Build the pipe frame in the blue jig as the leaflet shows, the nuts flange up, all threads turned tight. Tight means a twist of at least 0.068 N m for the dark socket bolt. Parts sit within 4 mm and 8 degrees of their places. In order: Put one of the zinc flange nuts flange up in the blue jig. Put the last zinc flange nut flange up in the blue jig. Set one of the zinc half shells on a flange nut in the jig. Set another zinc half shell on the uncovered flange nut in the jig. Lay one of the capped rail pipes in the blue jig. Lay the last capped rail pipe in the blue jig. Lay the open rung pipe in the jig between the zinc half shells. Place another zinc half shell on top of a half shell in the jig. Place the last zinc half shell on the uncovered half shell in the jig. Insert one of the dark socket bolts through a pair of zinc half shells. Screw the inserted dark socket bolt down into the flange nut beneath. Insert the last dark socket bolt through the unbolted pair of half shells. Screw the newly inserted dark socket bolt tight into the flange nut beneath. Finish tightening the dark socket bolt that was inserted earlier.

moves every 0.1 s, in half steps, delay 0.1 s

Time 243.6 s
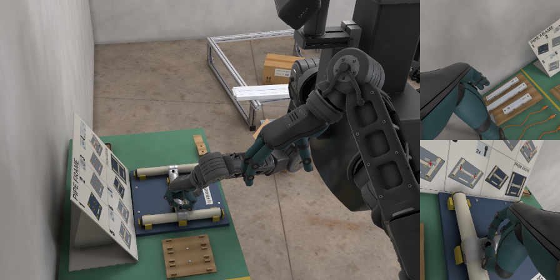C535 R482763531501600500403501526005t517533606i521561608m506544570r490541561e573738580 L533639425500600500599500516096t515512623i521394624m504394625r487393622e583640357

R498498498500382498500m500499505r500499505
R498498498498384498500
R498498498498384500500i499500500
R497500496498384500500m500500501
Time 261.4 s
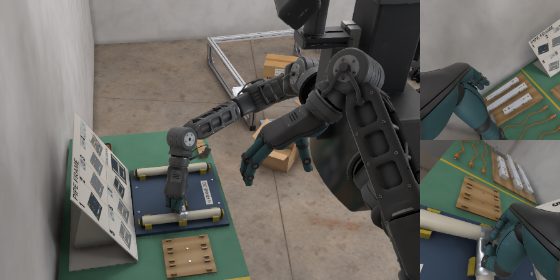C535 R482762529500600500483500401003t518534606i518560607m506544573r490540565e547710615 L533639425500600500599500516096t515512623i521394624m504394625r487393622e583640357

Rt500504500i500496500
R502506500502508500500t501498500i501495500
R502508500502542500500e536522498
R502508502502582500500i501495500e567540490
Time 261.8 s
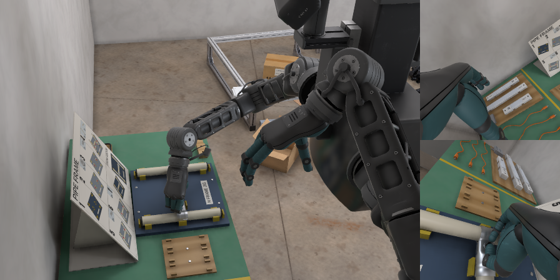C535 R482762529500600500479500402000t517535607i519555608m506544574r490540566e549711615 L533639425500600500599500516096t515512623i521394624m504394625r487393622e583640357

R505508503500606500500t500503499i500499499e583554477
R503508506500614500500t501509496i500496497m500500497r500500497e583566455
R503508504500618500500t502513494i502492494
R502504502502624502500t502511495i503489493m500500497r500500497
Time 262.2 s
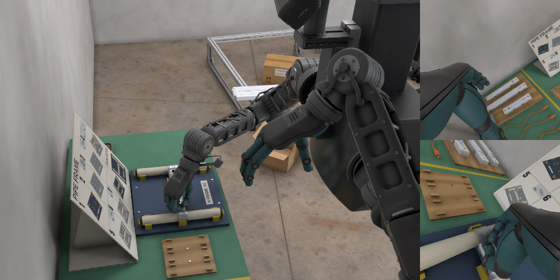C535 R482763530501600500415501448000t517535605i520555608m506544572r490541564e565724607 L533639425500600500599500516096t515512623i521394624m504394625r487393622e583640357

R502504502502628502500m500500497r500500497
R502504502500630502500m500500497
R503504506500630502500m500500497r500500497e520554350
R505504505502630502500e491536361
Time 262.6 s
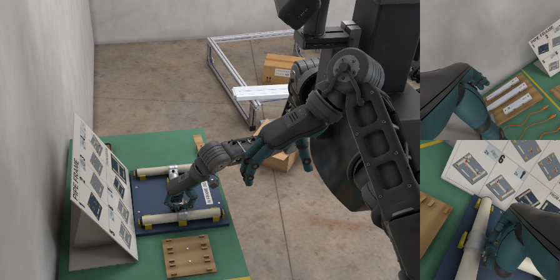C535 R482764530501600499405502532000t518536605i519555608m507544568r490541560e574738580 L533639425500600500599500516096t515512623i521394624m504394625r487393622e583640357

R505502503502604502500t501509496m500500497r500501497
R506502501502558500500
Rm500500497r500501498
hold
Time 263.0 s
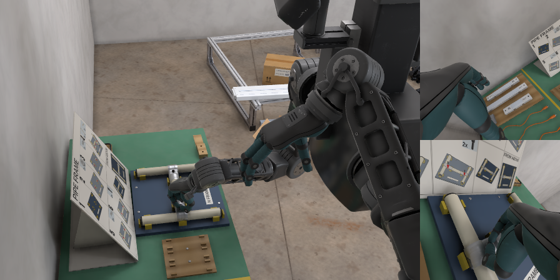C535 R482764530501600499430502571000t518536606i519555608m507544565r490542557e571741565 L533639425500600500599500516096t515512623i521394624m504394625r487393622e583640357

Rm500501498r500501499
Rt501507497i502491494
R504500501t500502499i500497498m500500501
R504498501500494502500t500499500i500501500r500499501
R502500502500452500500t500496501i500503500e507492564
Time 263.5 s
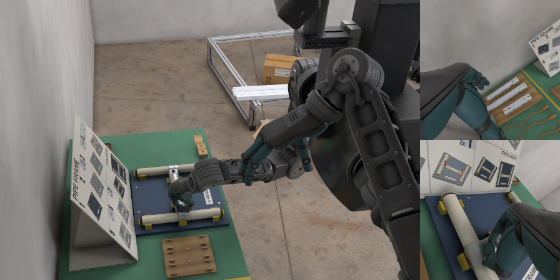C535 R483764530501600499429501571000t518536606i519556608m507544564r490542556e571741565 L533639425500600500599500516096t515512623i521394624m504394625r487393622e583640357

R500500502500408500500t500496501i500503500
R499500504500382500500t500499500
R498498502500376500500i499502500e490444650
R498498498498374500500i499502500m500499503r500499503
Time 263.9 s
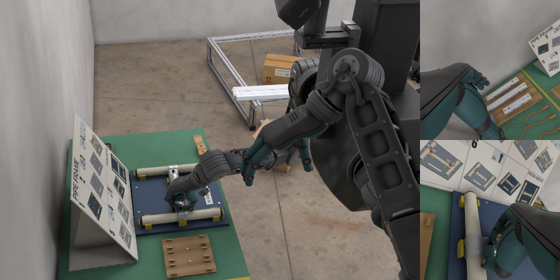C535 R483764531502600500401502516003t518533606i518559608m507544565r490541557e571734590 L533639425500600500599500516096t515512623i521394624m504394625r487393622e583640357

R496498499498374500500m500499504
R496496499498378500500m500500504r500500503
R498496498498384500500t500499501i500501500r500500502
R498498498498388498500m500500502r500500502e425432548
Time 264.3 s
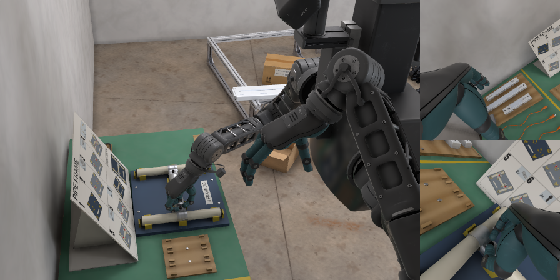C535 R482763530501600502424502435003t518534606i518561608m507543569r490541561e559717613 L533639425500600500599500516096t515512623i521394624m504394625r487393622e583640357

R501498496498390498500m500500502
R503500493498412498500r500500501
R501502496498452498500
hold
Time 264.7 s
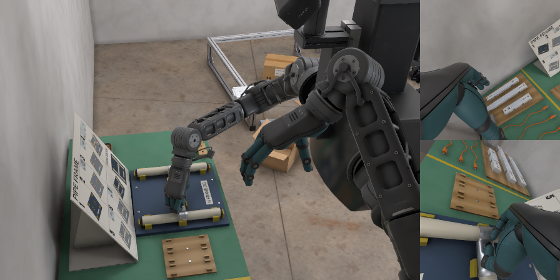C535 R481762529500600501481501402003t518533606i518560607m507543571r490541562e548711615 L533639425500600500599500516096t515512623i521394624m504394625r487393622e583640357

hold
Ri499502501
Rt499504500i500497501m500500504r500500504
R502506500t500505500i501496501
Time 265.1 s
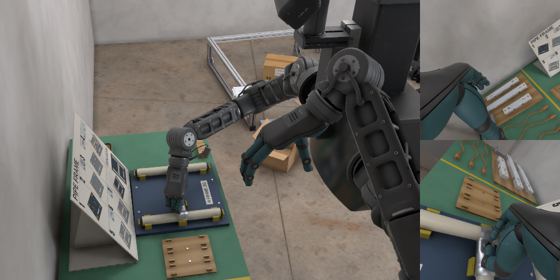C535 R482762529500600500483500401002t517534606i518559607m507543572r490541563e548711614 L533639425500600500599500516096t515512623i521394624m504394625r487393622e583640357

R504508499
Rt500498500i500495500
R504508499502508500500i500495500
R502508500502542500500i500495500e536520498
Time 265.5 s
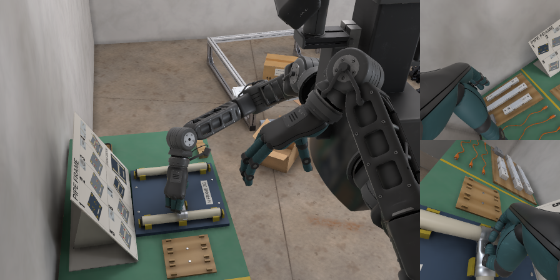C535 R482762529500600500482500402000t517534607i519554608m507543574r490541566e548711615 L533639425500600500599500516096t515512623i521394624m504394625r487393622e583640357

R503508504502582500500t501502499i500499499r500500499e567540490
R503508506502606500500t501508496i501496497m500500497r500500497e583556475
R503508504502614500500t502512494i502492495e583566453
R503506504500620500500t502512494i502490494m500500497r500500497e582578422
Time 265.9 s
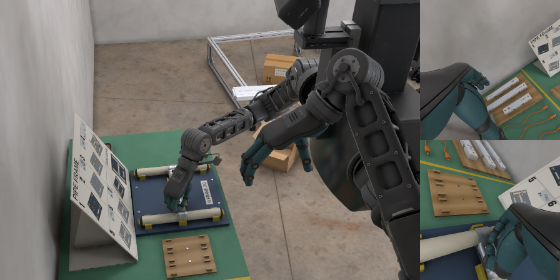C535 R482763530501600501427501432000t517535606i520554608m507543572r490541564e562720610 L533639425500600500599500516096t515512623i521394624m504394625r487393622e583640357

R503506504500624502500t502511495m500500497r500500497
R504504501500628502500m500500497
R505504503502630500500m500500497r500500497
R505504503500630500500m500500497e516552353
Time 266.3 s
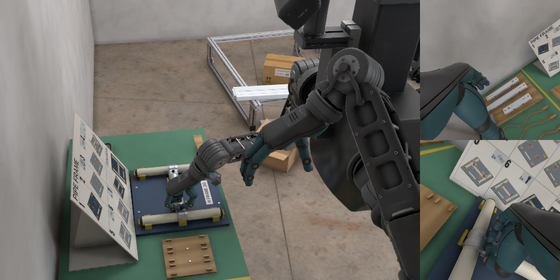C535 R482763530501600499401501510000t517536606i520554608m507544569r490541561e574736586 L533639425500600500599500516096t515512623i521394624m504394625r487393622e583640357

R507504503502630500500m500500497r500501497e481532373
R506504501502604502500
R506504501502558502500m500500497r500501498e483508450
hold
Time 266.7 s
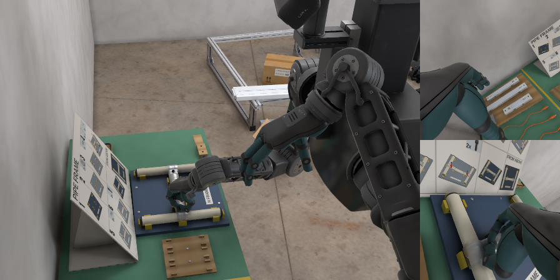C535 R482764530500600499429501570000t517536606i520555608m507544565r490542558e571740566 L533639425500600500599500516096t515512623i521394624m504394625r487393622e583640357

Rt502510496m500501498r500501498
hold
Rt502507497i501491495
R504502501t501502499i500497498r500500501
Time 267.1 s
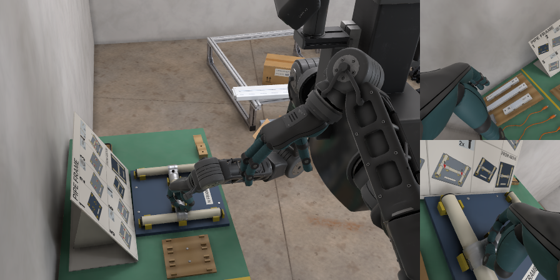C535 R483764531501600499430501571000t517536606i521555608m507544563r490543556e570741567 L533639425500600500599500516096t515512623i521394624m504394625r487393622e583640357

R504500499500494500500t500499500i499501500m500499501r500499501
R502500500500456500500t499496500i498504500
R500500502500412500500
R501500504502388500500t500498500i500502500e504462637
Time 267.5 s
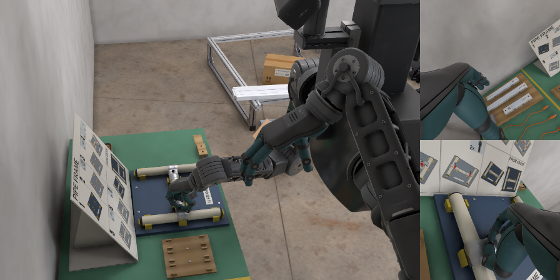C535 R483764530501600500408501538003t517533606i520558608m507544564r490542557e572739576 L533639425500600500599500516096t515512623i521394624m504394625r487393622e583640357

R498498502500382500500
R496498499500380500500t500501500
R498498498498380500500i500502500m500500501r500500501
R498498498498380500500i499502500m500500505r500499505
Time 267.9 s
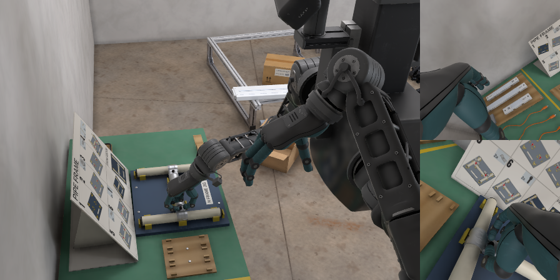C535 R482764530501600502410502457003t517534606i520560608m507543565r490542557e567727603 L533639425500600500599500516096t515512623i521394624m504394625r487393622e583640357

R496496501498390498500i499502500m500500506r500499505
R498496498496428499500t500499500i499501499r500499504
Ri499501500
R504502497498494500500m500500502r500500502
